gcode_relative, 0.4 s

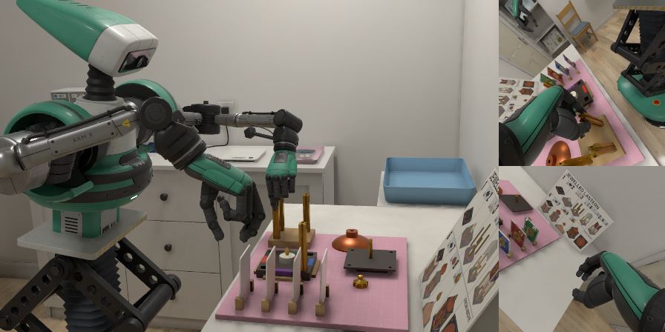R 441 -345 264, 0 0 -100, 97 26 0, 24, tips 15 27 124, 23 66 125, 6 66 125, -10 40 66, -22 39 60. L 385 236 126, -1 1 -100, 1 100 1, 5, tips 15 -30 125, 16 -58 126, 6 -43 74, -10 -41 66, -21 -39 59. Base. Camera 700 -1192 585, -25 94 -24, 97 25 -4

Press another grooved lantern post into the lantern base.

T1 G91 G1 X0.0 Y0.0 Z0.0 A0.0 B0.0 C0.0 S24.2
T2 G91 G1 X0.0 Y0.0 Z0.0 A0.0 B0.0 C0.0 S0.0
T2 M100 (thumb) 0.7 -11.7 -4.0
T2 M100 (index) 2.0 9.4 -2.7
T2 M100 (middle) 0.1 -0.1 -4.7
T2 M100 (ring) 0.0 0.0 -4.7
T2 M100 (little) 0.7 -0.5 -2.8
